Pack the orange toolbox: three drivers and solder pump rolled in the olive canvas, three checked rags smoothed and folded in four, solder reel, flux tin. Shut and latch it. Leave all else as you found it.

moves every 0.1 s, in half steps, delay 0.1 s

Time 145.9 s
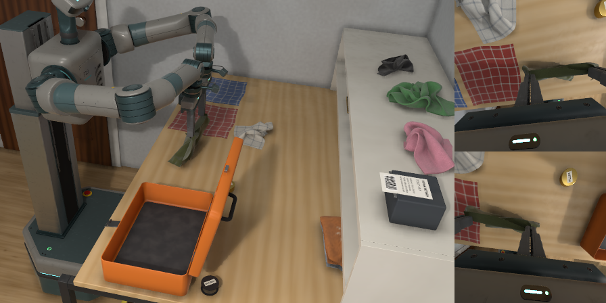C535 R485736608500600500481500402004e446662533 L494736649500600500481500402004e484666733

R523498497 L524498498
R523498497 L524498498
R523498497 L523498497
R521498498 L521498498
R517498498 L517498498
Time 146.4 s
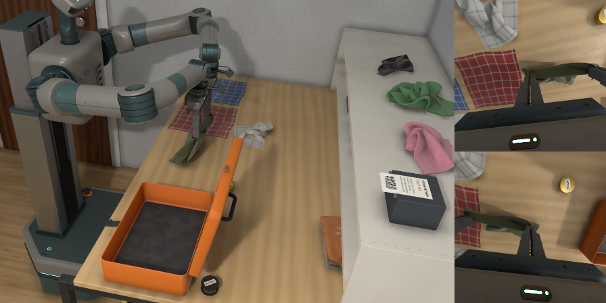C535 R490736607500600500481500402004e447662534 L499736648500600500481500402004e485667732

R511498499 L511498499
hold
hold
hold
hold
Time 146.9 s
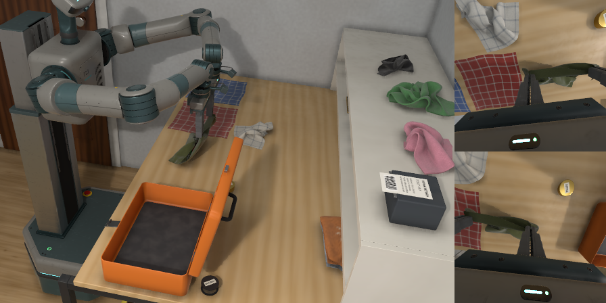C535 R491736607500600500481500402004e448663535 L500736648500600500481500402004e485667731

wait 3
R501500497 L502500499
R505504497 L505502497
R512510496 L512508496
R518514495 L518514495
R523518492 L524518494
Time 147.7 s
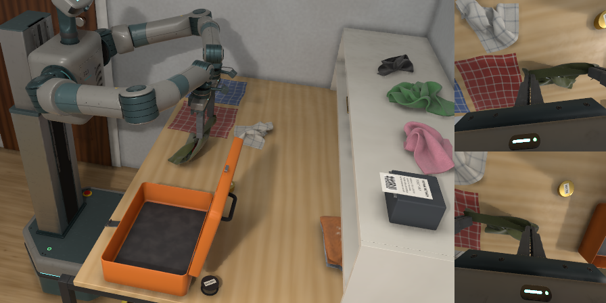C535 R493737607500600500481500402004e448664535 L502737647500600500480500402004e485668730

R527520490 L528520492
R528522489 L528520492497500499500
R528522489500500500500 L529520491e505514488
R529522491 L528520494
R529520491 L528520492
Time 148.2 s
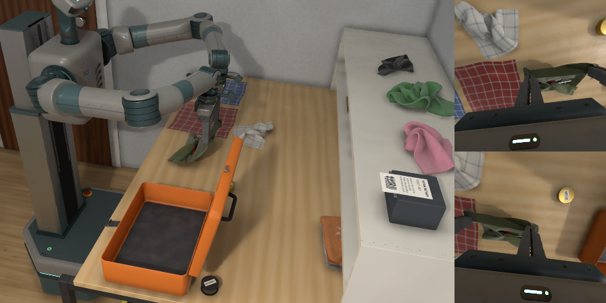C535 R499742605500600500481500402004e450668536 L508742646500600499481499402004e486671728

R527522490 L528522492
R526524489500500500500 L527522490
R526524489 L525524491
R524526489e510518510 L522526490
R522528490e506514508 L520528491
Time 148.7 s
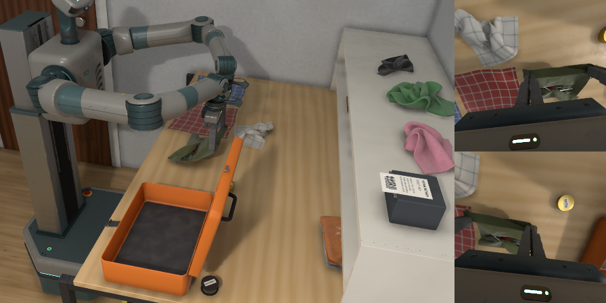C535 R506748602499600500481500402004e452672537 L515748643500600499480499402004e488675725

R520528491 L520528491
R521528489 L519528492
R521528489 L519528490
R521528489 L519530490
R519530490 L520528491
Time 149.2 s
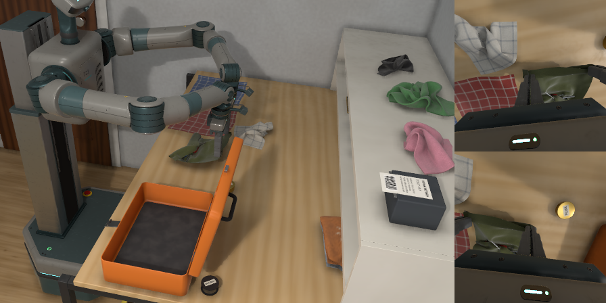C535 R511754600500600500481500402004e453675539 L519754641500600499480499402004e489679721

R519528490 L519528492
R519528490 L516528491
R518526491 L514526492
R514526492 L512524493
R511524494 L511524494e502514483
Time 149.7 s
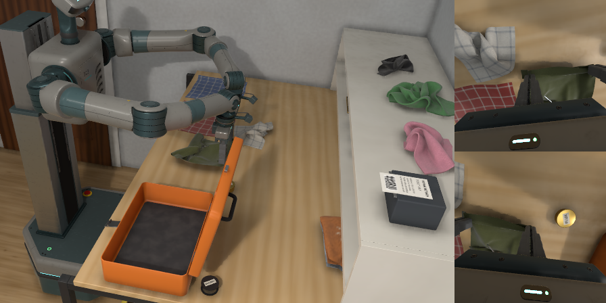C535 R516761598500600500481500402004e454680540 L523761639500600499481499402004e489683718

R509522495 L509524495e502512483
R508522494 L509522495
R508520494 L507518496
R506516494 L507514496
R505508497 L505508497
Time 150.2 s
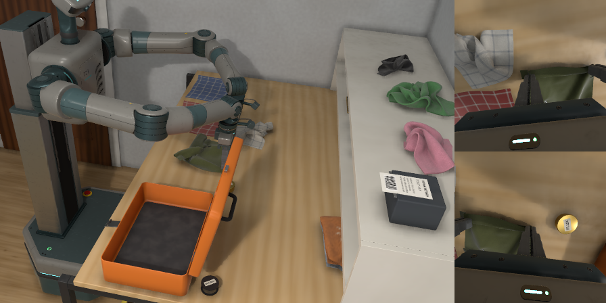C535 R518766597500600500481500402004e455683541 L526766638500600499481499402004e490686715

R502502499 L502504499
hold
hold
R497498499
hold
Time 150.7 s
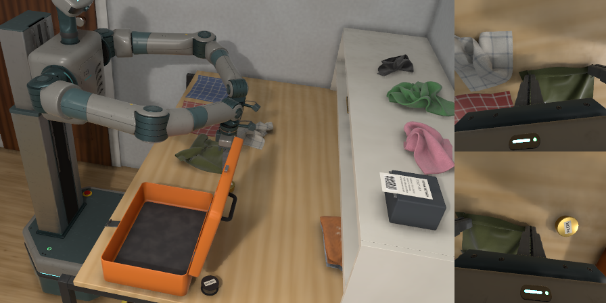C535 R518767597500600500481500402004e455683541 L526767638500600499481499402004e490686715

hold
hold
hold
hold
hold
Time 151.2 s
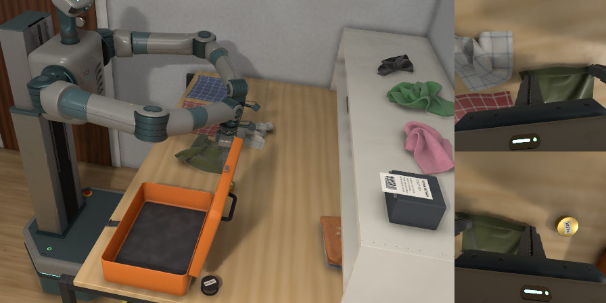C535 R518767597500600500481500402004e455683541 L526767638500600499481499402004e490686715

hold
hold
hold
hold
hold
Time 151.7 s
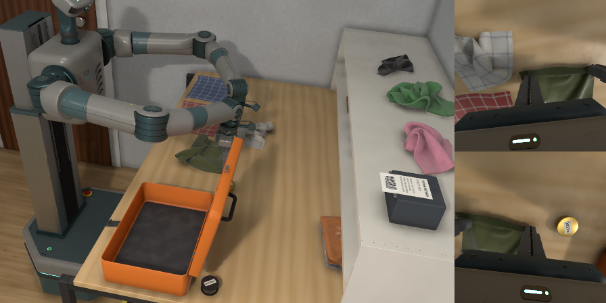C535 R518767597500600500481500402004e455683541 L526767638500600499481499402004e490686715

hold
hold
hold
hold
hold
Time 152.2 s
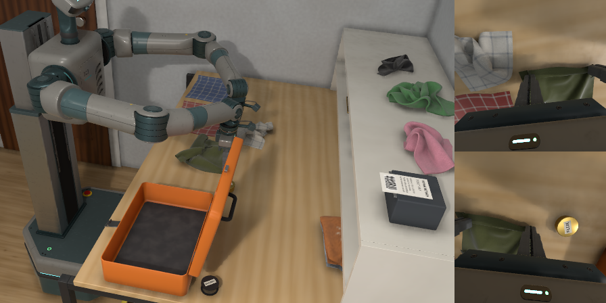C535 R518767597500600500481500402004e455683541 L526767638500600499481499402004e490686715

R499498498 L500500500
R504500498 L503502501
R505502497 L504504500502498499500
R508506498 L507506501
R505506497 L507506501
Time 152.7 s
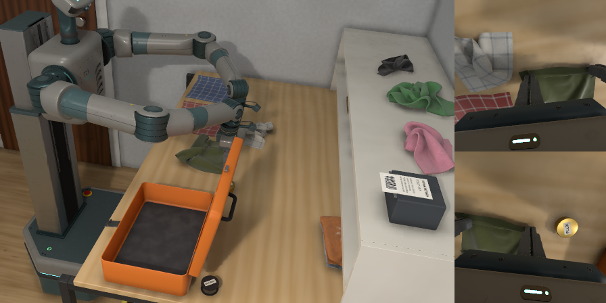C535 R519767596500600500481500402004e456684542 L527767638500600500481500402004e490687714

R505504497 L504504500
L503502501
hold
hold
L498498501
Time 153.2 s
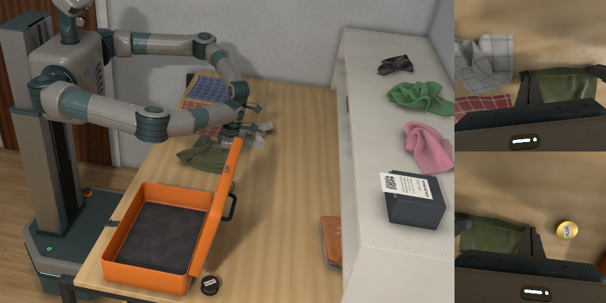C535 R520768596500600500481500402004e456684542 L528768638500600500481500402004e490687713

hold
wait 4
R498498501500500500529 L499496503501500502528
R500496500 L501494502
R500490500 L500490500
R500484500 L500484500
